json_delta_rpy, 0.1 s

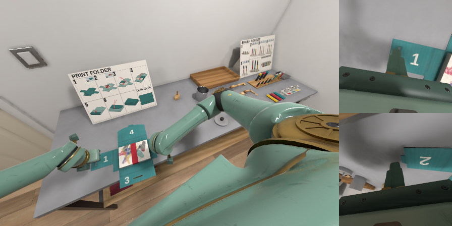R 374 -209 32, 37 -44 -82, 26 90 -36, 0. L 478 170 28, 33 6 -94, -23 -96 -14, 0. Base. Camera 128 -42 581, 55 -35 -76, -54 -84 0

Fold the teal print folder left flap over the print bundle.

{"right": {"position": {"x": -0.3, "y": -0.6, "z": -0.4}, "rotation": {"roll": -0.1, "pitch": -0.1, "yaw": 0.2}}}
